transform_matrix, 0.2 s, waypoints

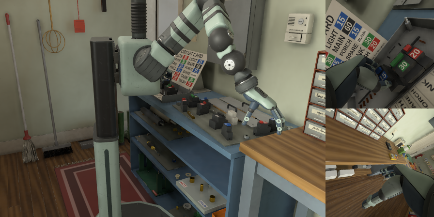R 343 -536 248, 0 0 -100, 77 -64 0, 81, tips 13 -10 103, 18 89 104, 3 90 105, -11 90 102. L 310 647 87, -10 -1 -99, -96 -24 10, 24, tips 14 -14 104, 13 -63 105, 5 -38 53, -9 -36 47. Base. Camera -88 -1220 566, 19 92 -33, 98 -19 1
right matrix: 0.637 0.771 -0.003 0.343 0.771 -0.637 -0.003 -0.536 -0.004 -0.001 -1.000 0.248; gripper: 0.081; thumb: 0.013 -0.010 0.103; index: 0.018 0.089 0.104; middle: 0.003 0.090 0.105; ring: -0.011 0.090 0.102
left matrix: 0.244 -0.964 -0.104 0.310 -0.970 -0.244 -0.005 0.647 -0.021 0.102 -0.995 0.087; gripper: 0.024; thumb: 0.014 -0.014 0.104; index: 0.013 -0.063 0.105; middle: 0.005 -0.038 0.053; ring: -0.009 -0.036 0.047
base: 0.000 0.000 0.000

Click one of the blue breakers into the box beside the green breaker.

right matrix: 0.637 0.771 -0.003 0.343 0.771 -0.637 -0.001 -0.536 -0.003 -0.002 -1.000 0.248
left matrix: 0.243 -0.965 -0.101 0.310 -0.970 -0.243 -0.005 0.646 -0.020 0.100 -0.995 0.087; gripper: 0.010; thumb: 0.018 -0.054 0.088; index: 0.019 -0.023 0.087; middle: 0.005 -0.038 0.052
